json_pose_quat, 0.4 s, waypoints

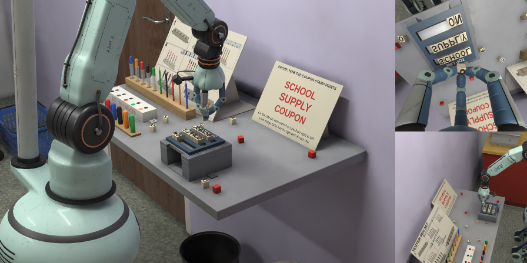R 409 107 149, 3 13 -99, 76 64 10, 8, tips 0 -17 146, 12 9 146, -4 2 140. Base. Camera -531 -1244 868, 50 75 -43, 82 -57 -4
{"arm": {"position": [0.409, 0.107, 0.149], "rotation": [0.014, -0.420, -0.905, -0.063], "gripper": 0.008, "thumb": [0.000, -0.017, 0.146], "index": [0.012, 0.009, 0.146], "middle": [-0.004, 0.002, 0.140]}, "base": [0.000, 0.000, 0.000]}

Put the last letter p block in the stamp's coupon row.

{"arm": {"position": [0.350, 0.092, 0.152], "rotation": [-0.008, -0.745, -0.663, -0.071], "gripper": 0.000, "thumb": [0.000, -0.005, 0.140], "index": [0.003, -0.005, 0.138], "middle": [-0.002, 0.001, 0.139]}}
